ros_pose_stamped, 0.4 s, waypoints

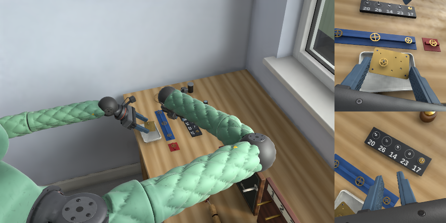R 895 -238 803, 44 -8 -89, -20 -98 -1, 25. L 845 -86 763, 31 -69 -66, -91 -41 0, 69. Camera -273 -589 1872, 72 25 -65, 30 -95 -4
right_pose: {position: {x: 0.8951, y: -0.2377, z: 0.8028}, orientation: {x: 0.968, y: -0.098, z: 0.230, w: 0.018}}
right_gripper: {position: 0.0247}
left_pose: {position: {x: 0.8455, y: -0.0858, z: 0.7628}, orientation: {x: 0.764, y: -0.495, z: 0.349, w: 0.223}}
left_gripper: {position: 0.0690}

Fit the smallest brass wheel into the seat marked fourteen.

right_pose: {position: {x: 0.9037, y: -0.2849, z: 0.7834}, orientation: {x: 0.945, y: -0.237, z: 0.219, w: 0.052}}
left_pose: {position: {x: 0.8416, y: -0.0841, z: 0.7541}, orientation: {x: 0.773, y: -0.480, z: 0.353, w: 0.217}}
left_gripper: {position: 0.0593}
